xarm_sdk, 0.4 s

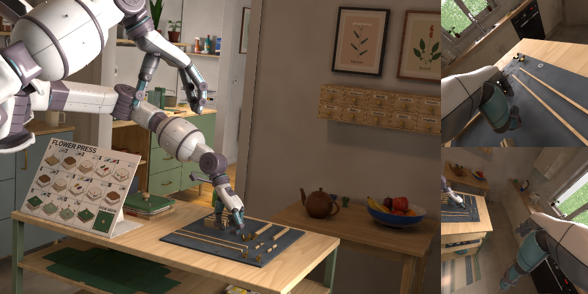R 393 -514 532, 1 -1 -100, 100 0 1, 119, tips 21 -14 152, 30 130 154, 6 130 155. L 776 6 26, 0 0 -100, -45 89 0, 15, tips 24 -33 133, 26 -82 135, 9 -54 93. Base. Camera 69 -1783 687, 34 92 -18, 94 -33 8
right.set_servo_cartesian([392.7, -513.8, 532.2, 179.5, 0.6, 90.0])
right.set_gripper_position(850)
right.move_thumb(21.3, -13.6, 151.9)
right.move_index(29.9, 129.6, 153.6)
right.move_middle(5.8, 130.3, 154.5)
left.set_servo_cartesian([775.9, 5.6, 25.7, 179.9, 0.1, -153.2])
left.set_gripper_position(106)
left.move_thumb(23.9, -33.2, 133.2)
left.move_index(25.9, -82.5, 135.3)
left.move_middle(8.6, -54.3, 92.7)
base.move(0.0, 0.0, 0.0)

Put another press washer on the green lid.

right.set_servo_cartesian([392.6, -514.1, 532.3, 179.5, 0.5, 90.0])
right.move_thumb(21.2, -13.5, 151.9)
right.move_index(30.0, 129.5, 153.6)
right.move_middle(5.7, 130.2, 154.5)
left.set_servo_cartesian([792.9, 6.2, 38.7, 180.1, 0.2, -137.4])
left.move_thumb(24.0, -33.1, 133.1)
left.move_middle(8.6, -54.4, 92.8)
base.move(-0.1, 0.1, 0.0)
